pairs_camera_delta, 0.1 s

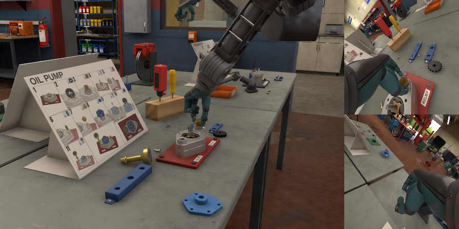R 71 -517 1812, -2 96 29, -100 -3 4, 13, tips 17 27 107, 17 67 108, 6 43 74, -10 41 66. L 88 19 1089, 0 96 29, 49 25 -83, 20, tips 15 -22 124, 15 -71 125, 6 -43 74, -10 -41 65. Base. Camera 417, 1 -96 -29

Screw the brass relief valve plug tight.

R: position x=+0 y=+0 z=+0 rotation rx=+0.1 ry=+0.0 rz=-0.1 | L: position x=+1 y=+0 z=+0 rotation rx=+0.2 ry=-25.5 rz=-7.2 thumb thumb_x=+0 thumb_y=+0 thumb_z=+0 index index_x=+0 index_y=+0 index_z=+0 middle middle_x=+0 middle_y=+0 middle_z=+0 ring ring_x=+0 ring_y=+0 ring_z=+0
